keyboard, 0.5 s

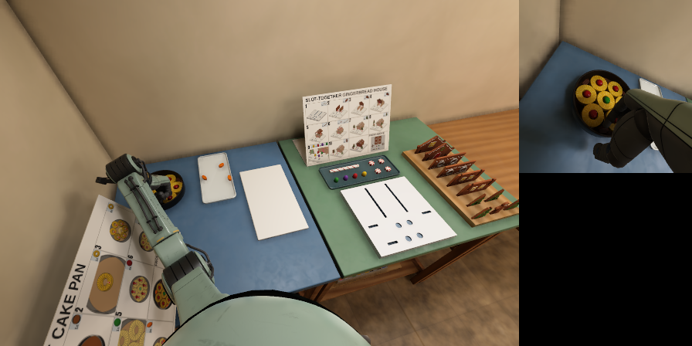R -383 725 492, -4 96 -27, 13 28 95, 20, tips 19 29 148, 20 84 150, 8 53 90, -13 48 80. Base. Camera 766, 0 74 67, 100 0 0

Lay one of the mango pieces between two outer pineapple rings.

> d7 r22 w7 index 0 -1 0
